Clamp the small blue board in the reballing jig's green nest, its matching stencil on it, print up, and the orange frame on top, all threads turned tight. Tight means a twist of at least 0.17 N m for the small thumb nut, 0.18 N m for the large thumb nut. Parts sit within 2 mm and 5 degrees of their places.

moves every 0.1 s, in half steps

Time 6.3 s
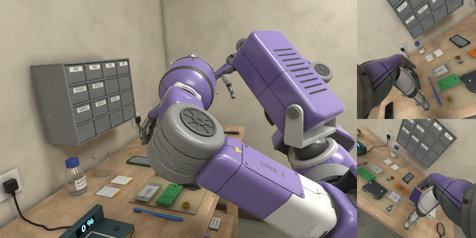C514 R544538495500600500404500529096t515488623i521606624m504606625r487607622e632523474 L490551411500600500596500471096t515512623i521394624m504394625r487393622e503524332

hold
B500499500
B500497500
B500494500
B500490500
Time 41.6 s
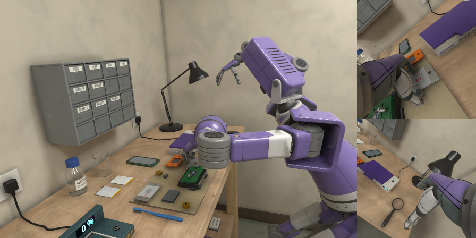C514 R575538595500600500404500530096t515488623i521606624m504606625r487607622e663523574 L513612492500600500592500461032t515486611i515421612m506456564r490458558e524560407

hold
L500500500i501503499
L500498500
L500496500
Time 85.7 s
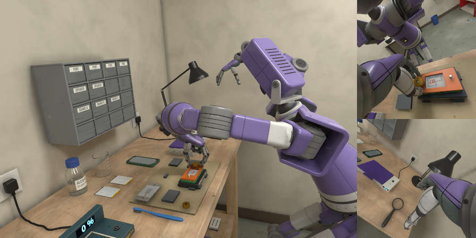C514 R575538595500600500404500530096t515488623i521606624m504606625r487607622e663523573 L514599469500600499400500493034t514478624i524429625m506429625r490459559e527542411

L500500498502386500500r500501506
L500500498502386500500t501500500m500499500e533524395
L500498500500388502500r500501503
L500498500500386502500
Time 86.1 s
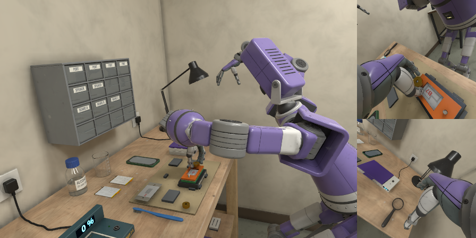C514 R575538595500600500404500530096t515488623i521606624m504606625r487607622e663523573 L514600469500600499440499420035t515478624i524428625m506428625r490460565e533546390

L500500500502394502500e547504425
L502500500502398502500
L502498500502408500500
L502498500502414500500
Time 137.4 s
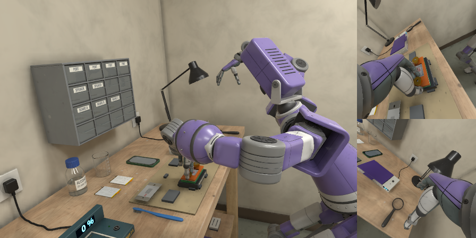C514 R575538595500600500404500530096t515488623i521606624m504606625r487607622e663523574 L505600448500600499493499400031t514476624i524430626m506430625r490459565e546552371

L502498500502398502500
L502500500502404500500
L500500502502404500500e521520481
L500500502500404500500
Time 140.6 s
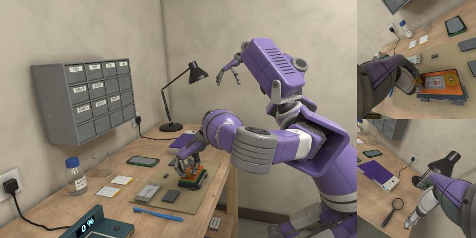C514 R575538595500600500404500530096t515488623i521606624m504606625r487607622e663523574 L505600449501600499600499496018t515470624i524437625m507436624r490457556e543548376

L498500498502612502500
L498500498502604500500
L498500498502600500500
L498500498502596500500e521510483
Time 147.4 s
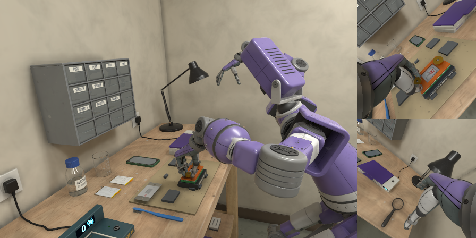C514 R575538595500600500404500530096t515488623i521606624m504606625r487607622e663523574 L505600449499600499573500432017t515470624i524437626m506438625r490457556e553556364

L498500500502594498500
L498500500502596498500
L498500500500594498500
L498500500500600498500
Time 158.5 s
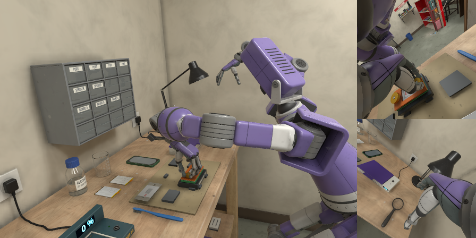C514 R575538595500600500404500530096t515488623i521606624m504606625r487607622e663523574 L505600448500600500411500545014t522466624i524439624m506436625r490458557e527545406

Lt490484494i499506498m500509496r500499499
hold
L504500506500498500500t494488496i499503499m500508497
L504500506500494500500t497495499i500501500m500503499
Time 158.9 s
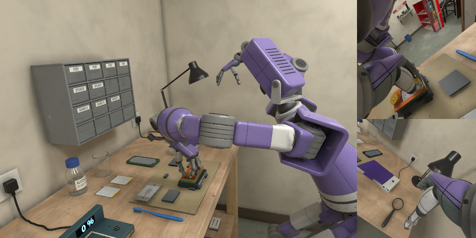C514 R575538595500600500404500530096t515488623i521606624m504606625r487607622e663523574 L505600448500600500412501547013t521466623i524440624m506436625r490458556e527545406

L502500506500488500500t500500499i500499500m500499500r500501500
L502500504502474502500t500501500i500499500e503494492
L502500504502460502500t499501500i500498500m500498500
L502498504502436500500t499502500i500498500m500498500
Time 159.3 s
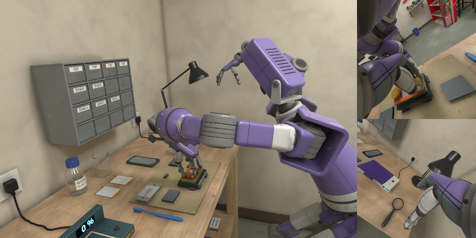C514 R576538595500600500404500530096t515488623i521606624m504606625r487607622e663523574 L505600449500600500403500526019t522469624i524437624m506434625r490458556e527545405

L500500502500414500500t499503500i500497500m500496500e515504455
L500500500500404500500m500498500
L500500500500402500500
L500500500502402500500t498502500i500499500r500500503
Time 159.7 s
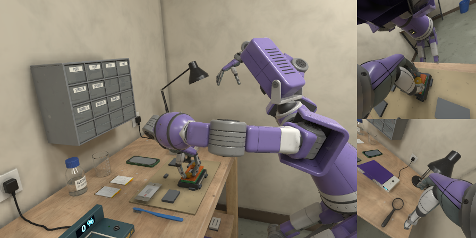C514 R576538595500600500404500530096t515488623i521606624m504606625r487607622e663523574 L505600449500600499410500457024t521472624i524434624m506431625r490458557e531547394

L500500500502404500500t497503500i500498500r500501505
L500498498502438500500t496503501i500497501m500499501r500501506
Lt496503501r500501506
L500500500500496500500i500498501m500499500
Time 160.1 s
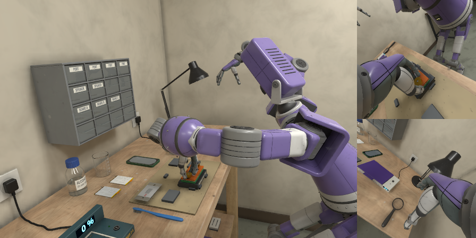C514 R576538595500600500404500530096t515488623i521606624m504606625r487607622e663523574 L505600449500600500432500427029t517475625i524431625m506430626r490460564e537548383

Lt498501500r500500503
Lt499494500i500504500m500506500
L500500500i500510500m500511500
Lt499494500i500510500
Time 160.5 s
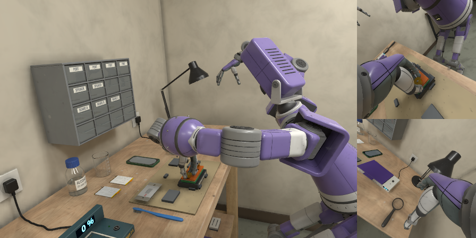C514 R576538595500600500404500530096t515488623i521606624m504606625r487607622e663523574 L505600449500600500432500427019t515471625i524436626m506437626r490460566e537548383

Lt500495500i500506500m500502500
Lt501488496i498505498m500505497r500500499
Lt502474490i497510495m500511494r500500497
Lt503472489i497513495m499513494
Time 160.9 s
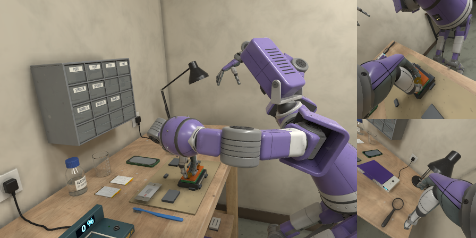C514 R575538595500600500404500530096t515488623i521606624m504606625r487607622e663523574 L505600449500600500432500427016t515469624i524437625m506438625r490460564e537548383

Lt502476491i498512496m499512495r500500497
L500500500500520500500r500500497
L500500500500562500500t503475490i498513495m500513494
L500500502500596500500i498514495r500500497e459494575
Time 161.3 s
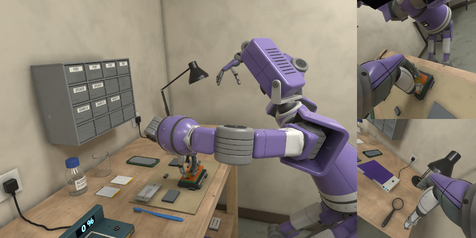C514 R575538595500600500404500530096t515488623i521606624m504606625r487607622e663523574 L505600449500600500413500451015t519468624i524437625m505439625r490460561e534549387

L500500500500608500500t501472488i498516494m500513494
L502500498500610500500t497469486i497519493m500513494r500499497e471494572
L502498498498612500500t494469485m501513493
L502498496498592500500t492469486r500499498e489484547
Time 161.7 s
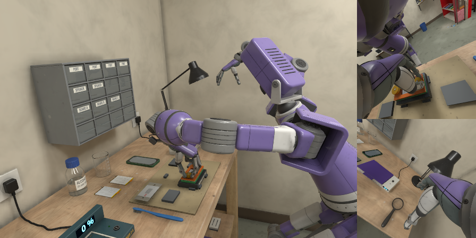C514 R575538595500600500404500530096t515488623i521606624m504606625r487607622e663523574 L505600449500600500402500518011t525465623i524438625m504440625r490459558e527548402

L500498500500550500500t490471486m501515493r500499498
Lt488474487i498513494m500517491
Lt487477488i498511495m500518491r499499499
Lt487478489i499508496
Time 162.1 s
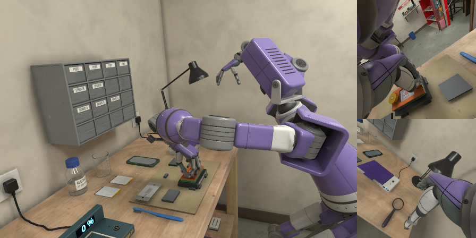C514 R575538594500600500404500530096t515488623i521606624m504606625r487607622e663523574 L505600447501600499408501540000t523454619i522447622m508440624r490458556e527546405

L501498512t497481491i499508498m498517493
L501498512502496502500t497484492i499508497m497515493
L501498510502492502500t494496499i499501500m498507497r501501504
L499498510502482502500t492515504i500491501m500496499r501501505
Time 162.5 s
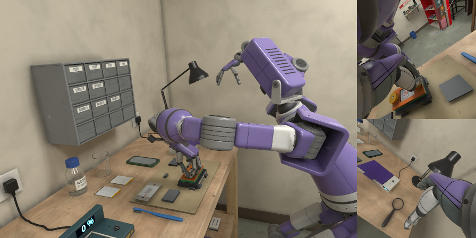C514 R576538594500600500404500530096t515488623i521606624m504606625r487607622e663523574 L505600447501600499408501538000t524453619i523444624m506440625r490458556e527546405

L499500510502468502500t491523505i501487501m500491500r501504507
L499500510502452502500t490526505i501489501m500491500r500502507e507498481
L499502508502426502500t488526504i500493501m500493501e512498465
L500502504500406500500t490516501m500498501e520504444
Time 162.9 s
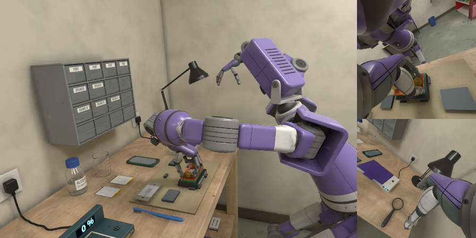C514 R576538595500600500405500530096t515488623i521606624m504606625r487607622e663523574 L505600449500600500400500495035t514480624i524431625m506429625r490460565e528546401

L502500500500400500500t498502500r500499501
L500500498500398500500t502495500
L500498500502400500500
L500498500502414500500t502496500
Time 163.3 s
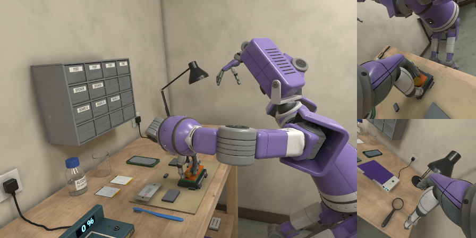C514 R575538595500600500404500530096t515488623i521606624m504606625r487607622e663523574 L505600449500600499429500430032t514477624i524430625m506430626r490460566e535549386

L500498500502452500500
hold
L498500502
Lt500499500i500502500m500502500
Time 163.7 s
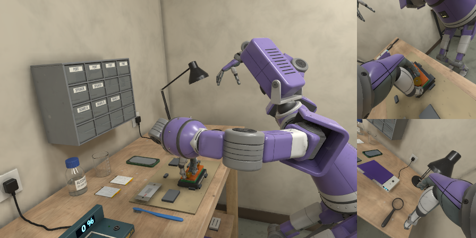C514 R575538595500600500404500530096t515488623i521606624m504606625r487607622e663523574 L505600449500600500438500421031t515476624i524430625m506430626r490460566e538550381

Lt500493500i500507500m500508500
Lt500489500i500511500m500511500
Lt501493499i500503499m500504499
Lt502485495i499507497m500507496r500500497
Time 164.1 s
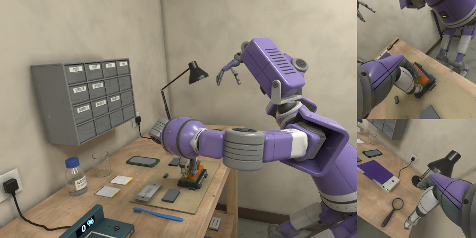C514 R576538595500600500404500530096t515488623i521606624m504606625r487607622e663523574 L505600449500600500438500421019t515470624i524436626m506435626r490460566e538550381

Lt503473488i498512494m500513492
L498500498500502500500t503470486i497515494m499516492r500500497
L500498500500536500500t503471487i497517494m499518492r500500497
L500498500500580500500t501479492i498513496m499515494r500500497e462496561
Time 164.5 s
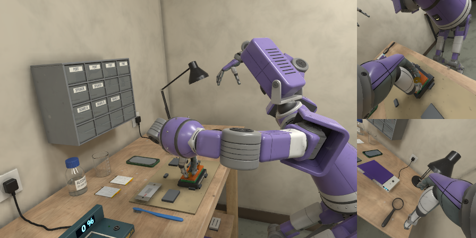C514 R576538595500600500404500530096t515488623i521606624m504606625r487607622e663523574 L505600449500600500425500434015t517466623i523437624m505435625r490460562e537550383

L498500502500606500500r500500497
L500500500500610500500t498477491i498513496r500500497e460494583
L500500498498612500500t497474489i497515495m501514494
L500498498498606502500t495471486i497516494m501516493r500499498e480486564
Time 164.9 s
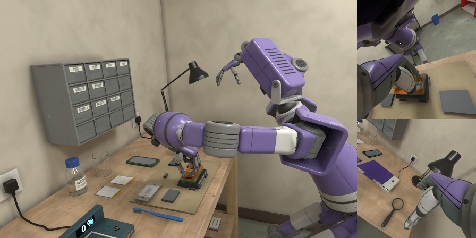C514 R576538595500600500404500530096t515488623i521606624m504606625r487607622e663523574 L505600448500600500400500509010t521464623i523441624m505436625r490460558e528549399

L500498502500574500500i498513495m501517492r500499498
L500498506t493475488i499509497m500518492
Lt492477489i499506498m499519491r500499499
Lt498476489i499509497m498519492
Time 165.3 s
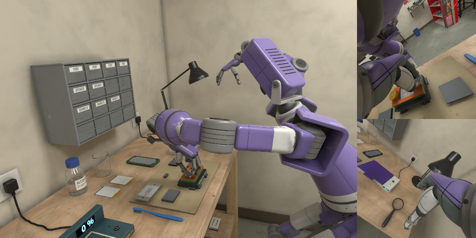C514 R575538594500600500404500530096t515488623i521606624m504606625r487607622e663523574 L505600447501600499405501531000t523451618i522445623m506438625r490458557e527548404

Lt497485493r500499499
L499500512502496502500t496492496i499507497m500513494r500500501
L499500510502488502500t493509503i500497500m501503498r500501505e500492502
L499500510502474502500t491524506i501489501m501494500
